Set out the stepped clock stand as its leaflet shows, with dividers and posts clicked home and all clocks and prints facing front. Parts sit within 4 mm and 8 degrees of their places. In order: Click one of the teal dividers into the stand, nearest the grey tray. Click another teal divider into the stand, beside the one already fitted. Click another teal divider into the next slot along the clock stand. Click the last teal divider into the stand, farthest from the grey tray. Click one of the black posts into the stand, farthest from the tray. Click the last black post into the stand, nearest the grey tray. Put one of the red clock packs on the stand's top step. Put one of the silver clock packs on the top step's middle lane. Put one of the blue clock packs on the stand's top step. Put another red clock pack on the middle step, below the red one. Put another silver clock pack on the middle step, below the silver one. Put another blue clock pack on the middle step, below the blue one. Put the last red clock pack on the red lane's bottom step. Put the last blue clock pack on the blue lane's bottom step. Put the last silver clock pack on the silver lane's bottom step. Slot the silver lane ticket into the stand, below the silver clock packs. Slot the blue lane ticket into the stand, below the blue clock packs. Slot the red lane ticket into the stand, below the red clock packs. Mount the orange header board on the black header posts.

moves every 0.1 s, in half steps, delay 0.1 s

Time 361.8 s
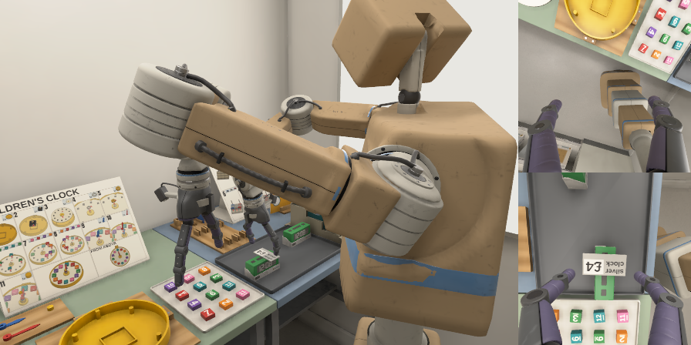C517 R497638511519597517568499427089t500447646i500553647e525541519 L469593414500600500536500593126t500575646i500426647e474515362

R498496495511498489500e477504442
hold
hold
hold
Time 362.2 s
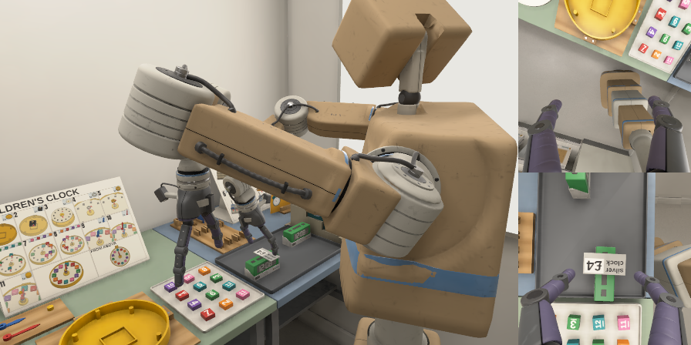C517 R497637511524595522569500427089t500447646i500553647e522541512 L469593414500600500536500593126t500575646i500426647e474515362

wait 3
R504498500
hold
R506498502
R506498502
hold
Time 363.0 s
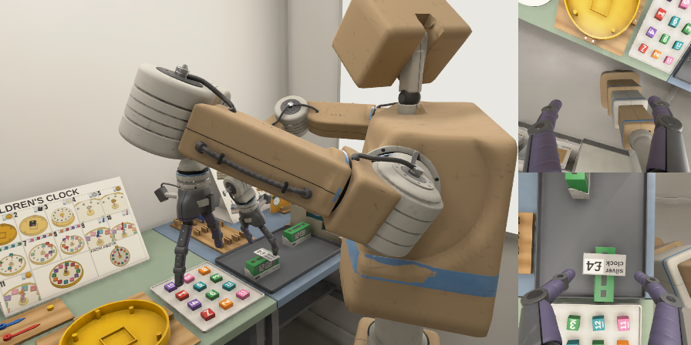C517 R497637511524595522569500427089t500447646i500553647e522541513 L469593414500600500536500593126t500575646i500426647e474515362

R504498500
hold
R503500499
R503514499502502501500
R503526499504502500500
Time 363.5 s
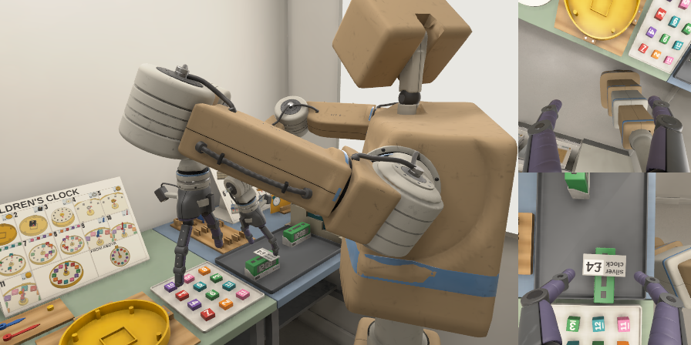C517 R497638511524595522568500427089t500447646i500553647e522541513 L469593414500600500536500593126t500575646i500426647e474515362

R503524499
R503518499
R503514499
R504512500
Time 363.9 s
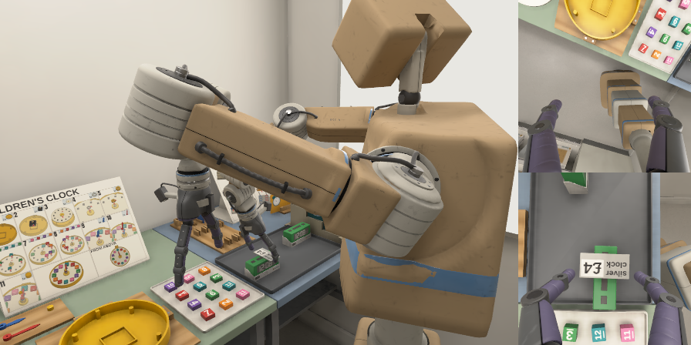C517 R497644511524594523568501427089t500447646i500553647e521545510 L469593414500600500536500593126t500575646i500426647e474515362

R504506502
hold
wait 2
Rt500505500i500495500
hold
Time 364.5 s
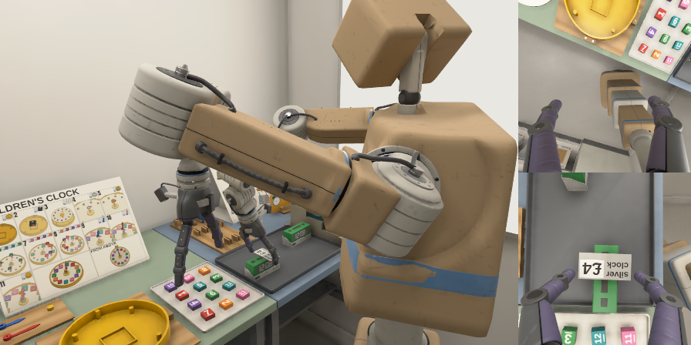C517 R497645511524594523568501427089t500447646i500553647e521547510 L469593414500600500536500593126t500575646i500426647e474515362

hold
Rt500502500i500495500
Ri500495500
Rt500496500i500495500
Rt500499500i500498500
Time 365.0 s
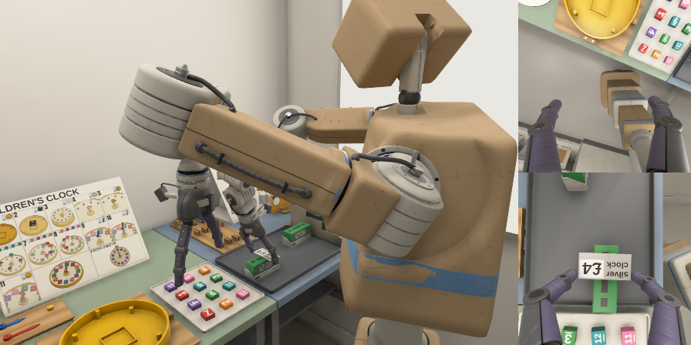C517 R497645511524594523568501427079t500452646i500547647e521547510 L469593414500600500536500593126t500575646i500426647e474515362

Rt500504500i500494500
Rt500511500i500487499
hold
Ri500487499
Ri500487499
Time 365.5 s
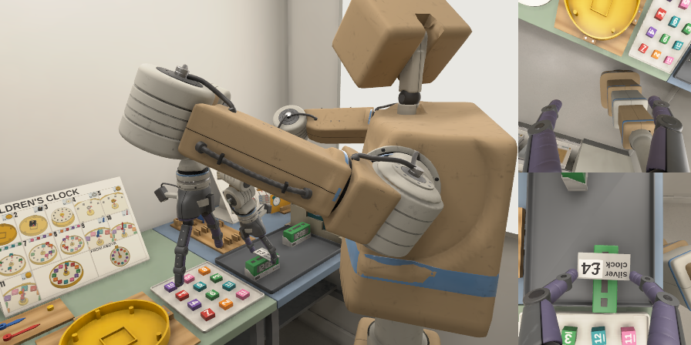C517 R497645511524594523568501427075t500452646i500544647e521547510 L469593414500600500536500593126t500575646i500426647e474515362

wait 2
R503484499
R503468499
R504450500
R506436500
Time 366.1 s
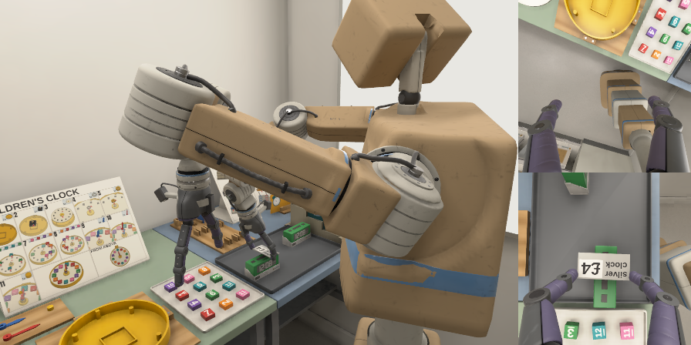C517 R497641511524594523568501427075t500452646i500544647e521545511 L469593414500600500536500593126t500575646i500426647e474515362

R510416496e510434507
R521416491498504504500
R540456482488518519500
R557508474476530536500
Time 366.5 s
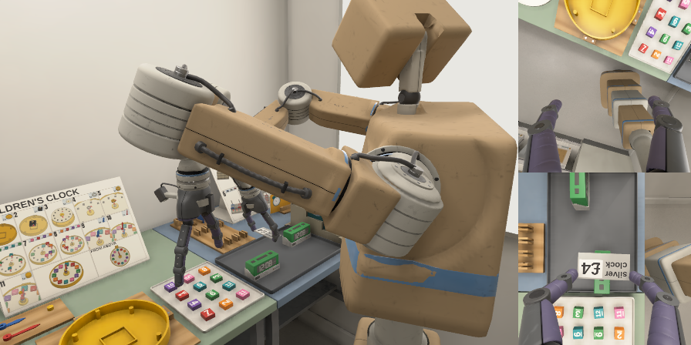C517 R501625509518596519564503423075t500452646i500544647e527530520 L469593414500600500536500593126t500575646i500426647e474515362

R562532476472536545500
R556528485472538547500
R538504503475536548500
R522478520481536551500
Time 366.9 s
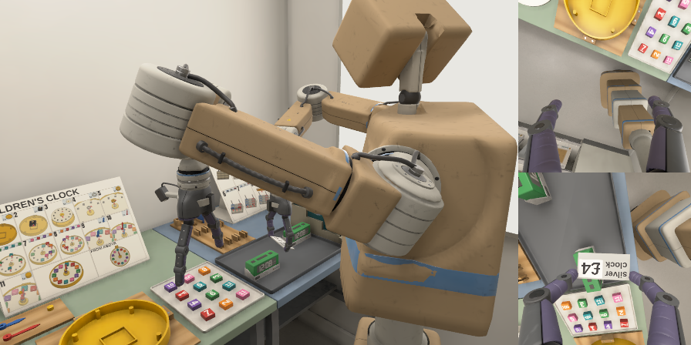C517 R511630506486599500539506408075t500452646i500544647e545535545 L469593414500600500536500593126t500575646i500426647e474515362

R508460534487534547500
R497456538490528539500
R494464530494520530500
R496472520496514520500
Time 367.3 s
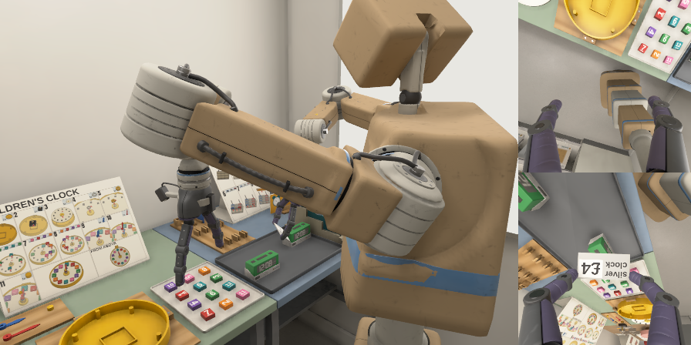C517 R510623513459591498519507402075t500452646i500544647e561537556 L469593414500600500536500593126t500575646i500426647e474515362

R500484511498508510500
hold
hold
hold
hold
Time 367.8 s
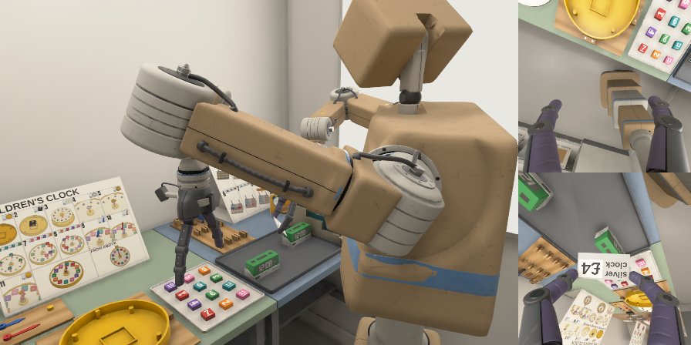C517 R510620515453588499513506401075t500452646i500544647e568538559 L469593414500600500536500593126t500575646i500426647e474515362

R502496496
R498496495
hold
hold
hold
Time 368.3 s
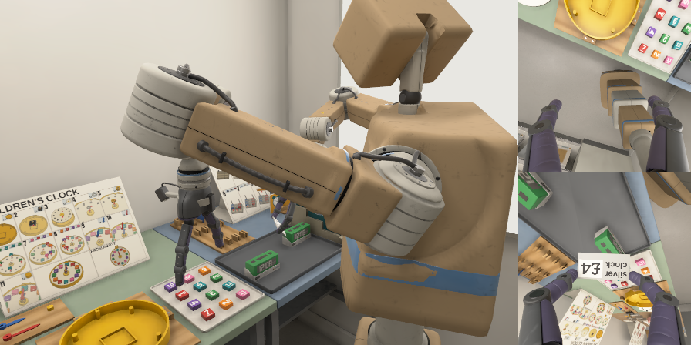C517 R509620515453588499514506401075t500452646i500544647e567538558 L469593414500600500536500593126t500575646i500426647e474515362

hold
B497499491
B492496475
B486494459
B481493446
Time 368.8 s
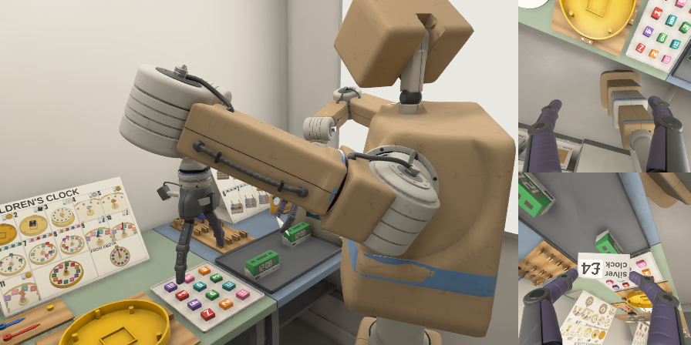C517 R516620517453588502509506401075t500452646i500544647e580537558 L470593419500600500541500591126t500575646i500426647e474515369

B479491438
B479491439
B481492446
B486494459
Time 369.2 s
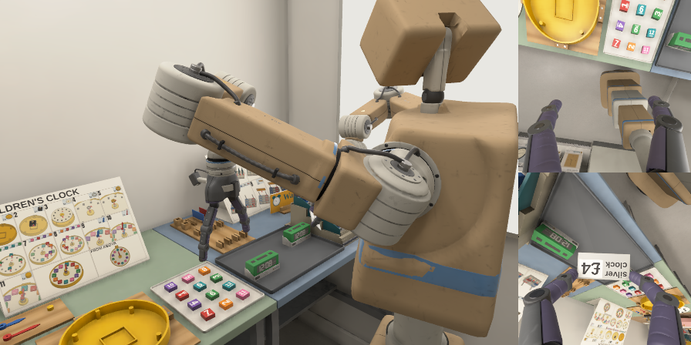C517 R541620525454588509493506400075t500452646i500544647e606537556 L481593435500600499555501584126t500575646i500426647e475515383

B492497476
hold
hold
hold
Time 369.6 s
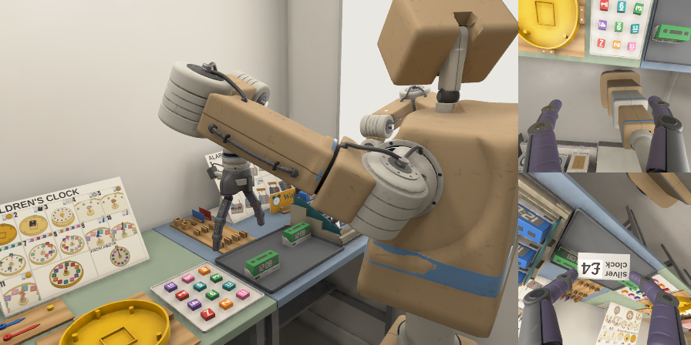C517 R553620527455588513485506401075t500452646i500544647e620537552 L485593442500600499561500579126t500575646i500426647e476516391

hold
hold
hold
hold
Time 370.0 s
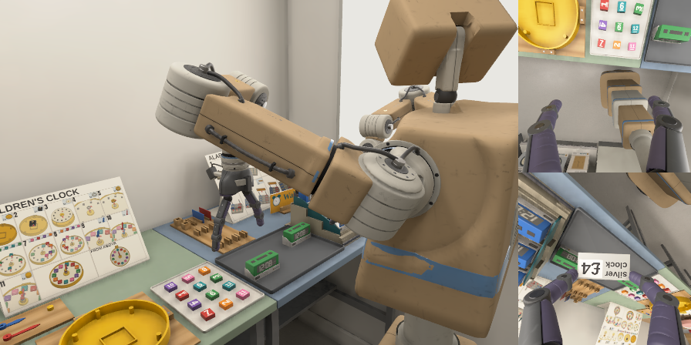C517 R553620527455588513485506401075t500452646i500544647e621538552 L486593442500600499561500579126t500575646i500426647e476515391

hold
R508502519503506508500
R515508544506512517500
R525514567507516525500
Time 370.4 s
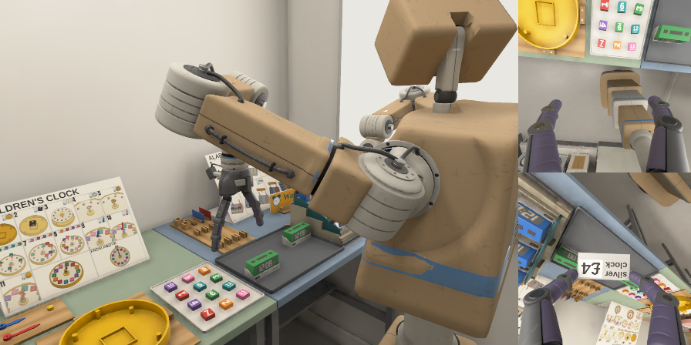C517 R553621529453587514483507402075t500452646i500544647e624539553 L485593442500600500561500579126t500575646i500426647e476515391

R531518584509522531500
R544516593512524534500
R552512588517524532500
R561508583518524532500
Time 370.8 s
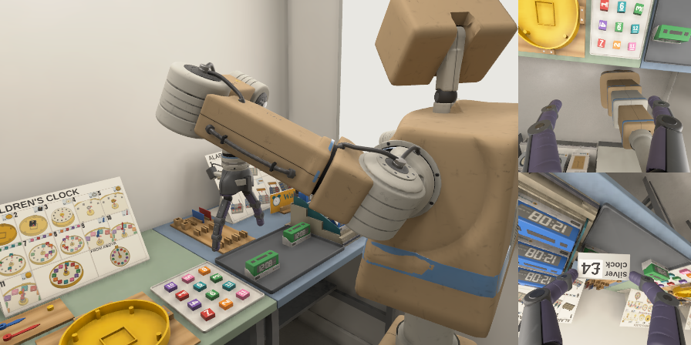C517 R559625546439575527467507406075t500452646i500544647e651550548 L486593442500600500561500579126t500575646i500426647e476515390

R571506581518524532500
R578502573519524530500
R585500566521524529500
R590500556525524529500
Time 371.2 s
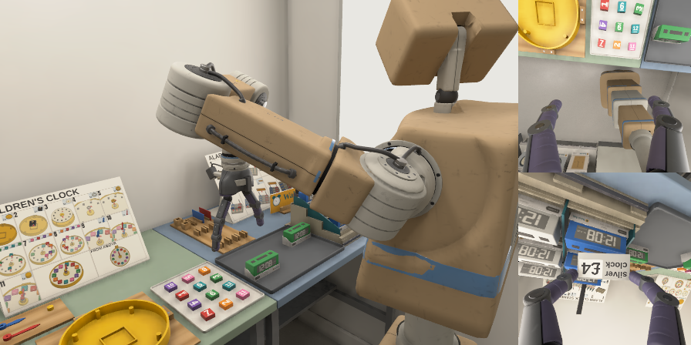C517 R576626566432554549447510416075t500452646i500544647e668552539 L486593442500600500561500579126t500575646i500426647e476516391

R595500551527524527500
R592508543527524525500e473554509
R583522532523522525500e467580504
R559546517516516518500e470592495
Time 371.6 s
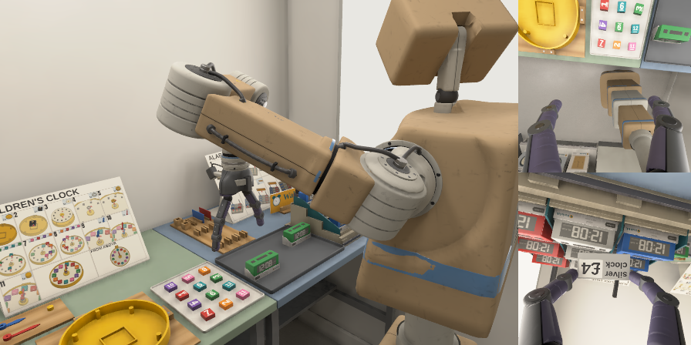C517 R595628578433532567433513427075t500452646i500544647e664561540 L486593442500600500561500579126t500575646i500426647e476515391

R528560503e477582487
R506556499e483562486
R498540496e491542487
R498520496
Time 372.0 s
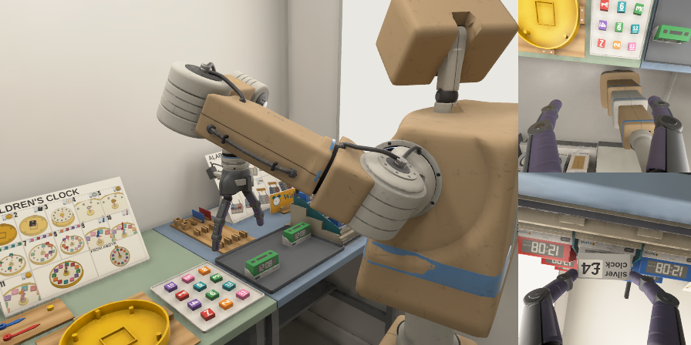C517 R601639580435524572429513431075t500452646i500544647e661574537 L486593442500600500561500579126t500575646i500426647e476516390

R500504496
hold
hold
hold
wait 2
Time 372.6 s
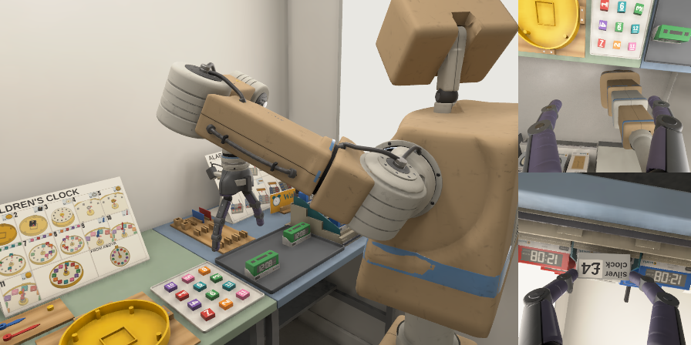C517 R601641580435525572428512432075t500452646i500544647e661575537 L486593442500600499561500579126t500575646i500426647e476515391

R500500496
R500504496502502502500
R501506494504502504500
R500506496506502505500
R500508496e500524486
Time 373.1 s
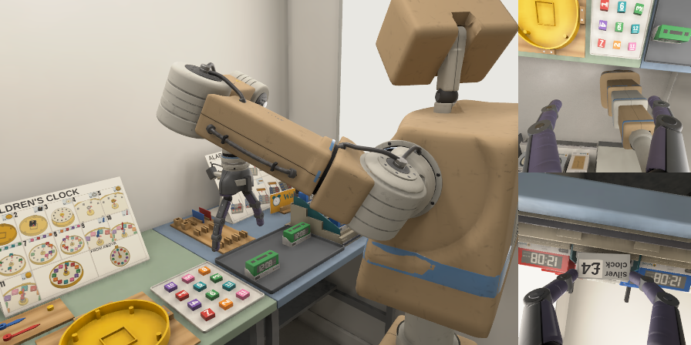C517 R601642579435522573427512432075t500452646i500544647e659579536 L486593442500600499561500579126t500575646i500426647e476515391

R500508496504502502500e504520484
R501508494504502502500e502522486
R501508494504502502500e499522488
R498506496e499518488
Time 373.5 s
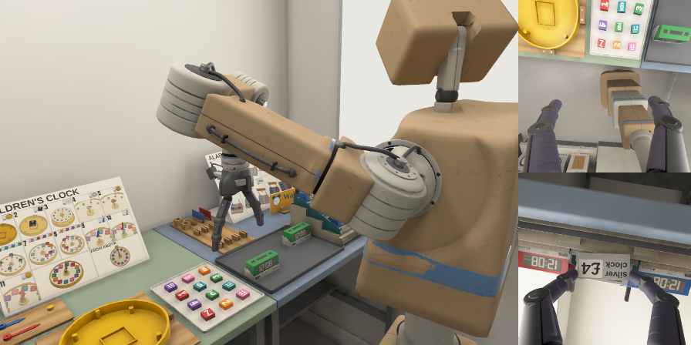C517 R601645579436519574426512433075t500452646i500544647e660584533 L486593442500600499561500579126t500575646i500426647e476516391

R496504498502500502500e499512490
R494502497e499510494
R494500497498500502500e500504498
R498498500495500506500e502500498
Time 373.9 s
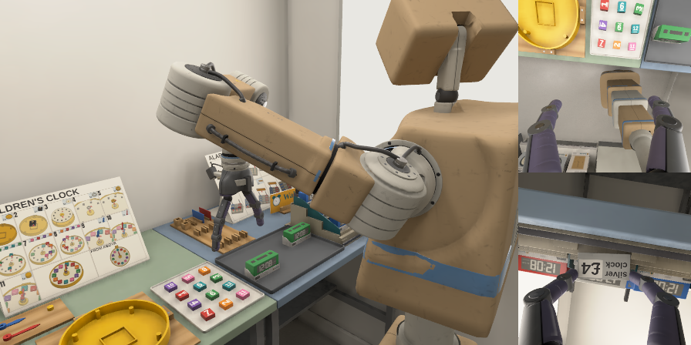C517 R600646579436517575426512434075t500452646i500544647e660585531 L486593442500600499561500579126t500575646i500426647e476516391

R500500500493500507500e504500496
R502502500491498509500
R504502500491498511500
R504502498491500509500
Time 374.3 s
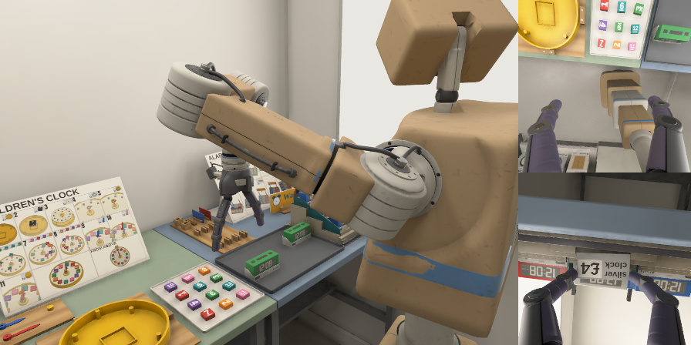C517 R600647580435518574426505433075t500451646i500543647e661585531 L486593442500600499561500579126t500575646i500426647e476515391

R502502498e507502495
R500504498498500500500e509502493
R500504498496500498500e506496497
R500500498494500495500e506488503
